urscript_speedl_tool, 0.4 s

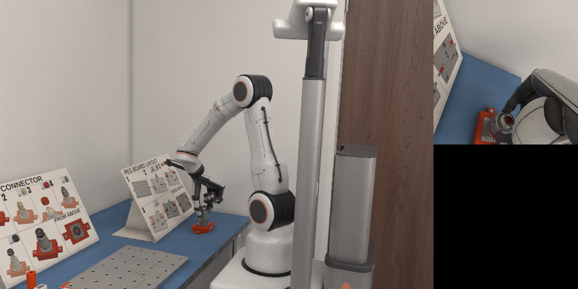R -35 535 1675, -1 100 2, 64 -1 77, 17, tips 19 39 177, 22 92 177, 9 62 100, -14 57 89, -30 56 80. Base. Camera 614, 0 15 99, 100 -3 0

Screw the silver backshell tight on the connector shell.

speedl(in_tool([-0.002, -0.002, 0.000, 0.01, 0.00, 1.84]), a=5)
rq_move(250)
set_thumb([0.000, 0.000, 0.000])
set_index([0.000, 0.000, 0.000])
set_middle([0.000, 0.000, -0.013])
set_ring([0.001, 0.002, -0.014])
set_little([-0.001, 0.003, -0.011])
set_base([0.000, 0.000, 0.000])
